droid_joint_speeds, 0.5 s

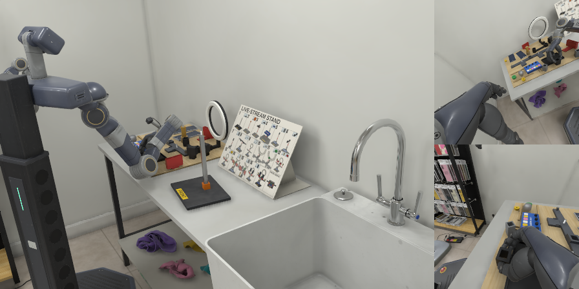R joints 42 34 -45 82 75 -100 -28, 421 -124 43, -49 32 -81, 55 83 0, 25, tips 15 26 124, 23 67 125, 6 67 125, -10 40 61, -21 40 56. L joints 96 85 -54 110 112 -90 -2, 348 329 292, -8 -16 -98, -91 42 0, 96, tips 15 12 123, 21 -106 124, 4 -106 125, -12 -107 122, -28 -104 102. Torso joints 540. Base. Camera -1116 -1465 828, 80 48 -36, 49 -87 -8

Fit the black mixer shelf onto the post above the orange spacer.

[0.00, 0.04, 0.04, 0.08, 0.03, -0.05, 0.11, 0.89, 0.000, 0.000, 0.000, 0.000, 0.000, 0.000, 0.000, 0.000, 0.000, 0.000, 0.001, -0.007, -0.002, 0.001, -0.004, 0.00, 0.00, 0.00, 0.00, 0.00, 0.00, 0.00, 0.00, 0.000, 0.000, 0.000, 0.000, 0.000, 0.000, 0.000, 0.000, 0.000, 0.000, 0.000, 0.000, 0.000, 0.000, 0.000, 0.000, 0.000, 0.000, 0.000]
